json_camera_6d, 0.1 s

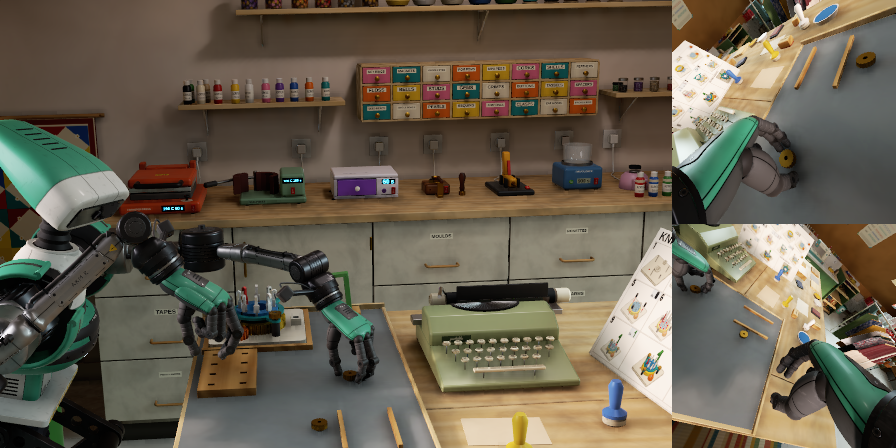R -198 194 1353, 1 97 24, 100 1 -9, 30, tips 15 24 124, 24 69 125, 7 69 125, -10 41 66, -21 39 60. L 27 289 1687, 2 97 22, -81 -11 57, 38, tips 15 -21 125, 23 -73 126, 6 -73 125, -10 -40 66, -21 -39 60. Base. Camera 701, -2 -97 -23
{"right": {"position": [-0.198, 0.194, 1.353], "rotation": [0.089, -0.237, 0.967, 0.996, 0.014, -0.088], "gripper": 0.030, "thumb": [0.015, 0.024, 0.124], "index": [0.024, 0.069, 0.125], "middle": [0.007, 0.069, 0.125], "ring": [-0.010, 0.041, 0.066], "little": [-0.021, 0.039, 0.060]}, "left": {"position": [0.027, 0.289, 1.687], "rotation": [-0.580, 0.193, -0.791, -0.814, -0.113, 0.569], "gripper": 0.038, "thumb": [0.015, -0.021, 0.125], "index": [0.023, -0.073, 0.126], "middle": [0.006, -0.073, 0.125], "ring": [-0.010, -0.040, 0.066], "little": [-0.021, -0.039, 0.060]}, "base": [0.000, 0.000, 0.000]}

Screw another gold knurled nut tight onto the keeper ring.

{"right": {"position": [-0.198, 0.194, 1.353], "rotation": [0.089, -0.237, 0.967, 0.996, 0.014, -0.088], "gripper": 0.029, "thumb": [0.015, 0.024, 0.124], "index": [0.024, 0.069, 0.125], "middle": [0.007, 0.069, 0.125], "ring": [-0.010, 0.041, 0.066], "little": [-0.021, 0.039, 0.060]}, "left": {"position": [0.027, 0.290, 1.687], "rotation": [-0.580, 0.194, -0.791, -0.814, -0.113, 0.569], "gripper": 0.022, "thumb": [0.015, -0.031, 0.125], "index": [0.023, -0.064, 0.126], "middle": [0.006, -0.065, 0.125], "ring": [-0.010, -0.040, 0.066], "little": [-0.021, -0.039, 0.060]}, "base": [0.000, 0.000, 0.000]}
